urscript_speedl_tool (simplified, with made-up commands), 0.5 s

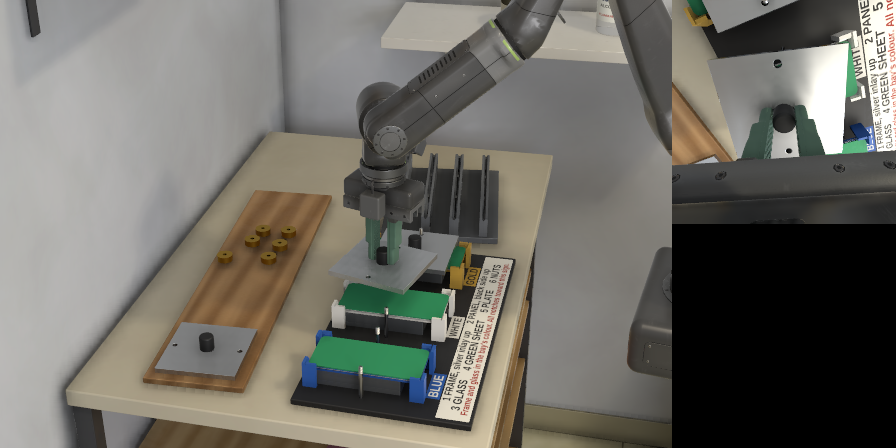R 53 823 1464, 0 100 0, 86 0 -50, 21. Base. Camera 948, -1 47 88, 100 2 0

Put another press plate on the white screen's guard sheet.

speedl(in_tool([0.006, 0.025, 0.056, 0.00, 0.00, -0.41]), a=5)
rq_move(254)
set_base([0.000, 0.000, 0.000])
